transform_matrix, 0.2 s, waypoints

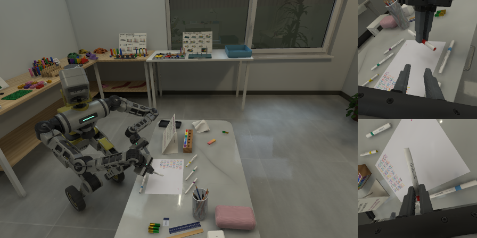R 537 81 96, -3 50 -87, 16 -85 -50, 10. L 440 138 104, 85 -17 -50, -47 -69 -55, 29. Base. Camera 1241 -480 919, -57 66 -49, 77 63 -4
right matrix: 0.987 0.158 -0.033 0.537 0.153 -0.852 0.500 0.081 0.051 -0.499 -0.865 0.096; gripper: 0.010
left matrix: 0.253 -0.466 0.848 0.440 -0.700 -0.693 -0.172 0.138 0.668 -0.550 -0.501 0.104; gripper: 0.029
base: 0.000 0.000 0.000

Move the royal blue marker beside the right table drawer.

right matrix: 0.988 -0.154 -0.032 0.538 -0.104 -0.794 0.599 0.097 -0.118 -0.588 -0.800 0.106; gripper: 0.000
left matrix: 0.092 -0.336 0.938 0.450 -0.655 -0.729 -0.197 0.131 0.750 -0.596 -0.287 0.116
